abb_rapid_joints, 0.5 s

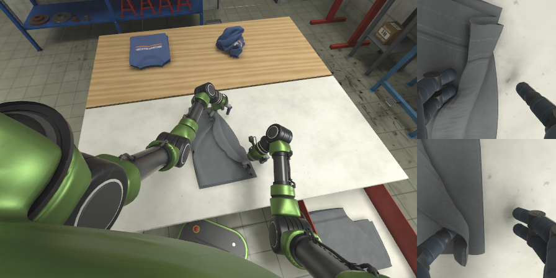R joints -14 13 83 34 -110 71, 495 -63 829, 4 -5 -100, 65 -75 7, 68, tips 0 -43 145, 12 42 147, -12 42 147. L joints 2 31 53 38 -59 118, 707 179 829, 5 -5 -100, 68 -73 7, 77, tips 0 48 146, 12 -47 147, -12 -47 147. Torso joints 675. Base. Head 20 60. Camera 97 24 1664, 46 17 -87, 34 -94 0
T_ROB_R: MoveAbsJ [-14.4,12.5,83.5,34.3,-110.1,71.5], vmax, fine, tool0;
T_ROB_R: g_MoveTo 68.1;
T_ROB_R: Set_thumb [0.0,-43.3,145.4];
T_ROB_R: Set_index [11.5,41.6,146.7];
T_ROB_R: Set_middle [-11.5,42.2,146.5];
T_ROB_L: MoveAbsJ [2.2,31.4,53.5,38.1,-58.8,118.0], vmax, fine, tool0;
T_ROB_L: g_MoveTo 77.4;
T_ROB_L: Set_thumb [0.0,47.8,145.6];
T_ROB_L: Set_index [11.5,-46.5,146.7];
T_ROB_L: Set_middle [-11.5,-47.0,146.5];
Set_torso [674.9];
Set_base [0.0,0.0,0.0];
Set_head [20.1,60.1];

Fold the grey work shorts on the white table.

T_ROB_R: MoveAbsJ [-14.9,12.1,84.3,35.3,-110.2,72.3], vmax, fine, tool0;
T_ROB_R: g_MoveTo 50.4;
T_ROB_R: Set_thumb [0.0,-33.9,145.5];
T_ROB_R: Set_index [11.5,32.3,146.8];
T_ROB_R: Set_middle [-11.5,32.9,146.5];
T_ROB_L: MoveAbsJ [2.2,31.4,53.4,38.1,-58.8,118.0], vmax, fine, tool0;
T_ROB_L: g_MoveTo 76.9;
T_ROB_L: Set_thumb [0.0,48.1,145.6];
T_ROB_L: Set_index [11.5,-46.9,146.7];
T_ROB_L: Set_middle [-11.5,-45.5,146.6];
Set_base [-0.1,0.1,0.0];
